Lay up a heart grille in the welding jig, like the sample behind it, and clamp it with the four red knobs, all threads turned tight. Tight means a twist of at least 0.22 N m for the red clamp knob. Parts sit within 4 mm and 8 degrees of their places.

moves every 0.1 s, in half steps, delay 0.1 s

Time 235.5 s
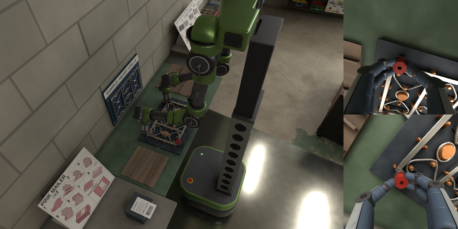C550 R478842572502600493529493404017t500482644i512517646m488517646e564756558 L447842506497600494535506594018t500518645i512482647m488483646e519756461

R504500498502642499500 L502500499500636500500
R504500498502642499500 L502500499500636500500t500477490i500521492m500517493
R504500498499642498500 L502500499499634498500t500474488i500523491m500519492
R501500497499642498500 L502500499499634498500t500472485i500525489m500521490
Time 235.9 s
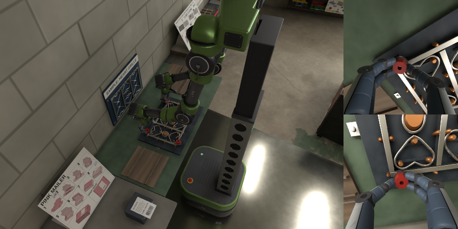C550 R478842572496600495447494416017t500482644i512517646m488517646e552754558 L447842505493600498592507538018t500518645i512482647m488483646e509755466

R501500497499642498500 L502500499499634498500t500472486
R501500497499642498500 L500500500500636500500
R501500497499642498500 L500500500500636500500t500473486
R501500497498642501500 L500500500498636501500
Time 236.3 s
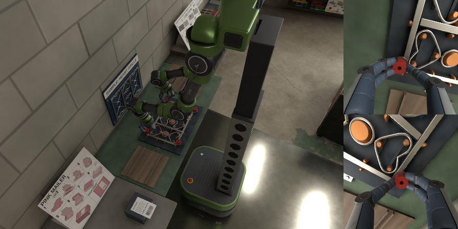C550 R478842571494600499401494485017t500482644i512517646m488516646e544752561 L447842505495600504591506460017t500517645i512482647m488483646e504753470

R501500497498642501500 L501500502498636501500
R499500498498642501500 L501500502499636503500
R499500498498642501500 L501500502499636503500
R499500498498642501500 L501500502499636503500
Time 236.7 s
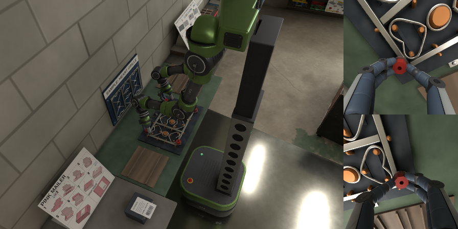C550 R478842571496600504424494564017t500482644i512517646m488516646e545752564 L447842504499600507534507406017t500517645i512482647m488483646e506753471

R499500498499644503500 L502500504499638503500
R497500499499644503500 L502500504501638502500
R498500501499644503500 L502500504501638502500
R498500501499642503500 L502500504501638502500
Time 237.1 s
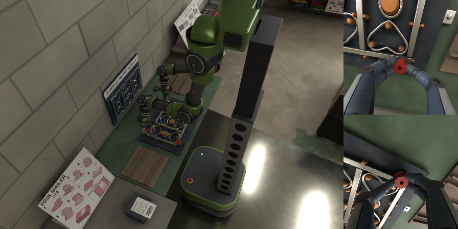C550 R478842571501600507498493600017t500482644i512517646m488517646e554754563 L446842505504600506454507411017t500518645i512483647m488484646e514755467

R499500503499642503500 L503500503502638504500
R501500502500640504500 L503500503502634504500
R501500502502634504500 L503500503502628504500
R501500502502626504500t500523489i500481492m500480491 L505500502502620504500t500475488i500522491m500519492
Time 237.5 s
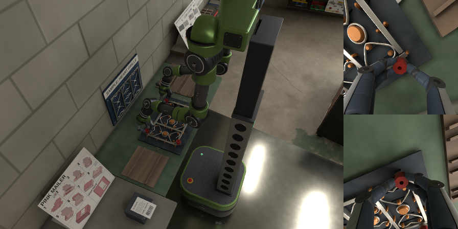C550 R477842571506600504574493567017t500482644i512517646m488516646e565756560 L446842505508600501404508472017t500518645i512483647m488484646e523756460

R501500502502612504500t500511496i500491497m500491497 L503500503503606503500t500488496i500510497m500509497
R501500502502596504500t500499500i500501500m500501500 L503500503503592503500t500501500i500499500m500499500
R500500500502566504500t500499500i500502500m500502500 L503500501503564503500t500501500i500498500m500498500
Rt500498500i500503500m500503500 Lt500502500i500497500m500497500
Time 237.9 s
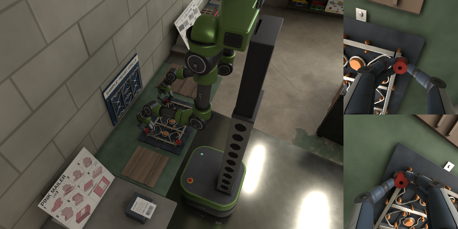C550 R477842571507600500599493508021t500480644i512518646m488517646e571756558 L447842505507600497406507533021t500520645i512482647m488483646e527756457

Rt500497500i500504500m500504500 Lt500503500i500496500m500496500
Rt500495500i500506500m500507500 Lt500505500i500493500m500493500
Rt500495501i500507500 Lt500506500i500495500m500493501
Rt500497501i500504500 Lt500503500m500496500
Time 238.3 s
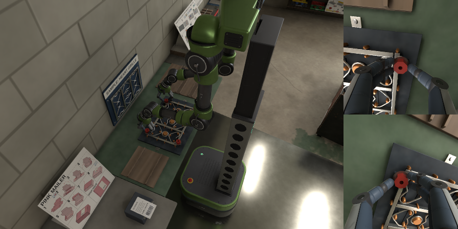C550 R477842571506600500600494499030t500476644i512523646m488523647e572756558 L447842505506600497409506542030t500524645i512476647m488478646e528756457

R500502500500492500500 L500500500500492500500m500498500
R502502499500468500500 L500502500500468500500
R503502501500440500500 L502502499500438500500
R502500499500410500500 L502502499500410500500
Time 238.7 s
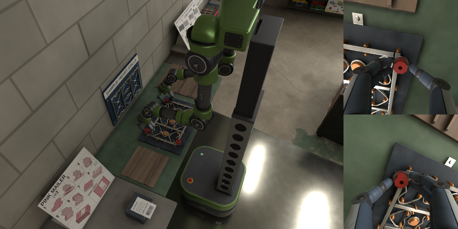C550 R477842571507600501599493510035t500474645i512526646m488526647e571756558 L447842505506600498405507532035t500527645i512475647m488475646e528756457

R502500499498392501500 L502500499500392500500
R499500498498376501500 L499500498498376501500
R501502497498368501500 L497500499498368501500
R499500498499362503500 L497500499498362501500
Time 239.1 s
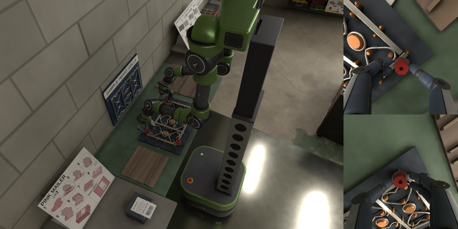C550 R478842571505600505573493568035t500474645i512526646m488526647e567756559 L447842505507600502406507468035t500527645i512475647m488474646e525756459

R502500499498360501500 L500500500499360503500
R502500499498360501500 L502502499498360501500
R503502501499362498500 L504502498500362500500
R503502501499362498500 L504500498499362498500
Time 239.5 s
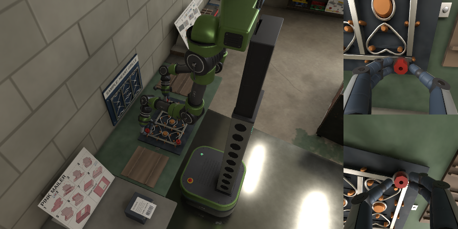C550 R478842571499600506498494600035t500474645i512526646m488526647e557755563 L447842505502600506461506408035t500527645i512475647m488474646e516756466

R503500501499362498500 L504500498499362498500
R503500501499360498500 L502500499499362498500
R503500501500360500500 L504502500499362498500
R503500501502362499500 L504500500501362497500
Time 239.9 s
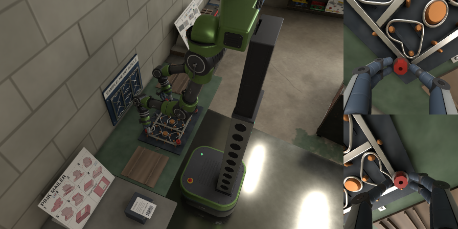C550 R478842571495600503424494565035t500474645i512526646m488526647e546753564 L447842505497600506542507410035t500527645i512475647m488474646e508754471

R502500499502362499500 L504500500501362497500
R502500499501362497500 L502500499500362500500
R502502499501362497500 L502500499500362500500
R503502501500362500500 L503500501500360500500
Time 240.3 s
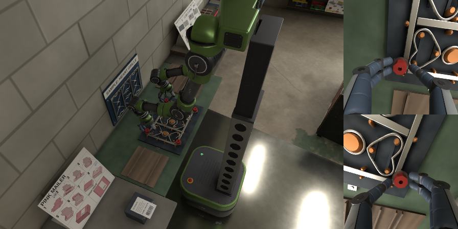C550 R478842571494600499401494487035t500474645i512526646m488526647e543752562 L447842505494600502595507471035t500527645i512475647m488474646e504753471

R503502501500362500500 L503502501501360497500
R501500502500360500500 L503502501502360499500
R500500500502360499500 L501500502502362499500
R500500500503362501500 L503500501502362499500
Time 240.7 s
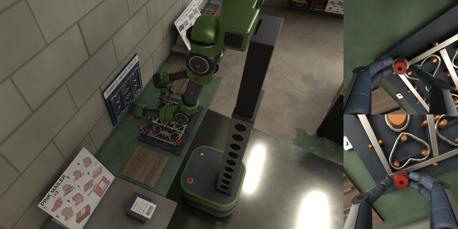C550 R478842572497600494444493418035t500474645i512526646m488526647e549753559 L447842505494600497585507552035t500527645i512475647m488474646e508754466

R500500500501362502500 L501500502502362499500
R502500499501362502500 L502502499500362500500
R501500497501364502500t500504500i500497500m500496500 L500502500500366500500t500496500i500505499m500504500
R500502500501382502500t500505500i500496500m500495500 L500500500501382502500t500495500i500506499
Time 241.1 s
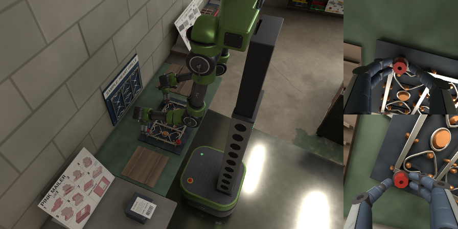C550 R478842572502600494524493403035t500474645i512526646m488526647e560756558 L447842506499600493518507598035t500526645i512475647m488474646e518756461

R500502500501408502500t500505500m500495500 L501500502501408502500m500504500
R500502500501444502500t500505500i500496500m500495500 L501500502501442502500t500495500i500505500m500504500
Rt500505500i500496500m500495500 Lt500495500i500504500m500504500
Rt500499500i500496500m500495500 L502502499501492502500t500495500i500499500m500504500
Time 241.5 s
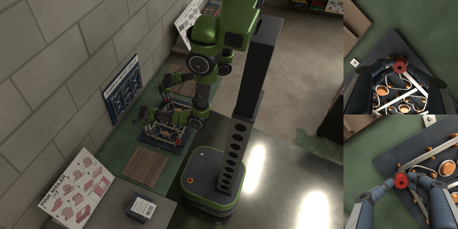C550 R477842572505600496569494427024t500479646i512521646m488520647e568756558 L447842506502600494467506594024t500521645i512480647m488479646e525756459

Rt500499500i500496500m500498500 Lt500499500i500501500m500500501
Rt500507498i500497499m500496499 Lt500490496i500510497m500508498
R500500500t500519493i500489496m500487495 Lt500481491i500517494m500515494
Rt500528487i500481492m500479491 Lt500480491i500517494m500516494
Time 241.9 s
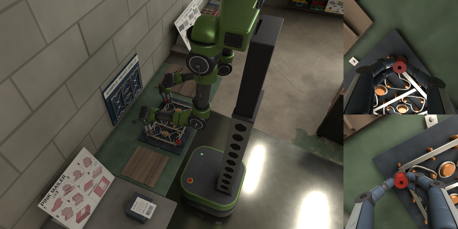C550 R477842572505600496570494428021t500480645i512519646m488518647e568756558 L447842506502600494466506594020t500519645i512481647m488481647e525756458

Rt500528485i500479491m500478490 L502504499t500480491i500517494
R502500499t500527486i500478491m500477490
hold
Lt500478490i500519493m500517494
Lt500476488i500521491m500519492
Lt500473486i500523490m500521491
hold
R502500499500514500500 L504502498500514500500
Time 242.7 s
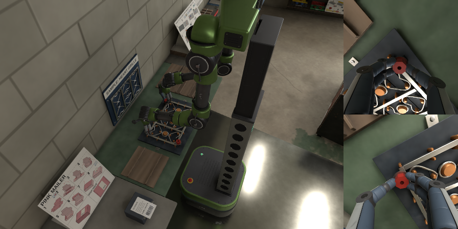C550 R477842572505600496570494428018t500483644i512518646m488517646e568756558 L447842506502600494466506594018t500517644i512482646m488482646e525756458

R502500499500538500500 L504502498500538500500
R504500498500570500500 L504502498500572500500
R504500498500602500500 L505504497500604500500
R504500500500626500500 L505504497500626500500
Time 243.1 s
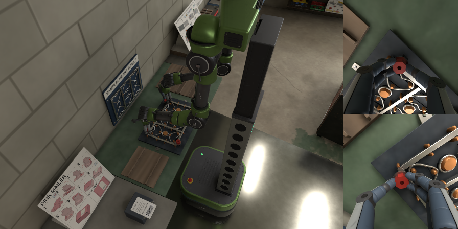C550 R477842572504600495555493416018t500483644i512518646m488517646e566756558 L447842506500600494484506599018t500517644i512482646m488483646e523756459

R504500498502636499500 L505502497502636499500
R504500498502640499500 L503502497501640497500
R504500498501640497500 L503502497501640497500
R504500498499640498500 L503502497499640498500
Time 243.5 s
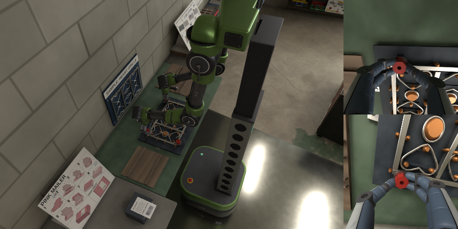C550 R478842572499600494480493402018t500483644i512518646m488517646e556755558 L447843506495600495558507581017t500517644i512482646m488482646e514756463

R503500497499640498500 L501502497499640498500
R503500497501640497500 L501502497499640498500
R501500497499640498500 L501502497499640498500
R501500497499638498500 L499502498499640498500
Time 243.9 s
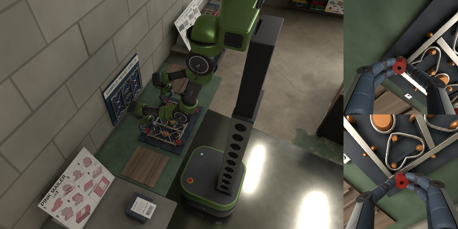C550 R478842572494600497414493450018t500483644i512518646m488517646e546753560 L448843505493600500599507511017t500517644i512482646m488482646e506754468

R501500497499640498500 L499502498500640500500
R498500496499640498500 L500502500500640500500
R499500498498640501500 L500502500498640501500
R499500498498640501500 L501502502498640501500
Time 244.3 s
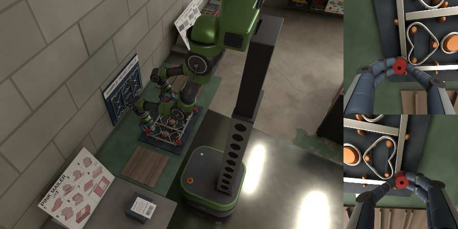C550 R478842571495600502405494530018t500483644i512518646m488517646e543752563 L447843504495600505575507434017t500517644i512482646m488482646e504753471

R499500498498640501500 L501502502498640501500
R497500499498640501500 L501502502498640501500
R497500499499640503500 L502502504498642501500
R498500501499642503500 L502502504499642503500
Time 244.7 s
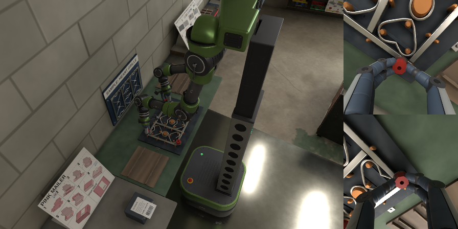C550 R478842571498600506458494591018t500483644i512518646m488517646e549753564 L447843504501600507501507400017t500517644i512482646m488482646e510754470

R498500501499642503500 L502502504501642502500
R499500503499642503500 L503502503501640502500
R499500503499640503500 L504502505501640502500
R499500503499636503500 L504502505499636503500
